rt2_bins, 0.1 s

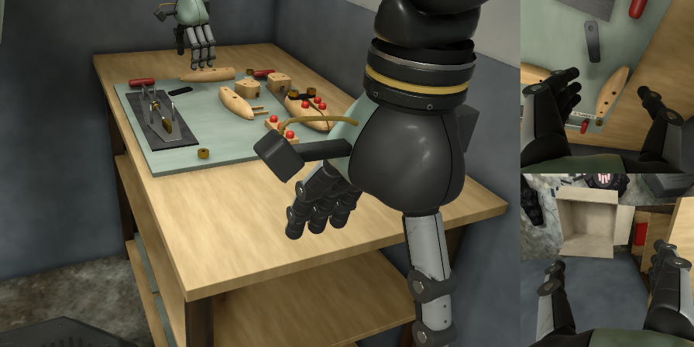R 375 -570 220, 0 0 -100, 0 100 0, 126, tips 0 -75 145, 23 74 147, 0 74 147, -23 74 147. L 514 353 91, 3 3 -100, -24 97 3, 86, tips 0 57 145, 23 -48 147, 0 -47 147, -23 -50 147. Base. Camera 181 -767 467, 38 76 -53, 91 -41 6

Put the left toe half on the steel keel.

0 128 128 128 128 128 128 0 128 128 128 128 128 128 128 128 128 128 128 128 136 134 124 127 131 110 104 128 126 128 128 128 128 128 128 128 128 128 128 128 128 128
